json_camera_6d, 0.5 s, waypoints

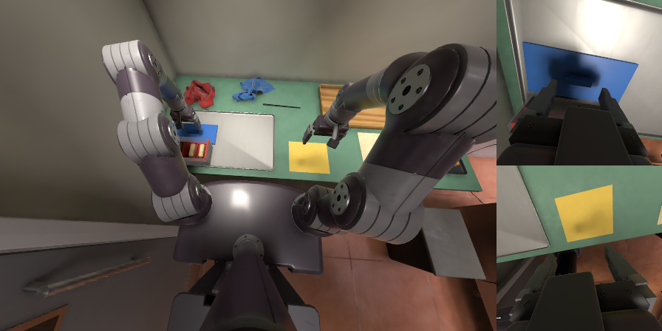R 271 -94 638, 0 36 93, 100 8 -3, 94. L -292 -195 834, 0 36 93, 100 6 -3, 82. Base. Camera 779, 0 -36 -93
{"right": {"position": [0.271, -0.094, 0.638], "rotation": [0.083, -0.929, 0.361, 0.997, 0.078, -0.030], "gripper": 0.094}, "left": {"position": [-0.292, -0.195, 0.834], "rotation": [0.069, -0.931, 0.359, 0.998, 0.064, -0.026], "gripper": 0.082}, "base": [0.000, 0.000, 0.000]}

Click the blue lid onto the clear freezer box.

{"right": {"position": [0.271, -0.095, 0.638], "rotation": [0.083, -0.929, 0.361, 0.997, 0.078, -0.029], "gripper": 0.094}, "left": {"position": [-0.294, -0.179, 0.872], "rotation": [0.060, -0.934, 0.353, 0.998, 0.058, -0.016], "gripper": 0.082}, "base": [0.000, 0.000, 0.000]}
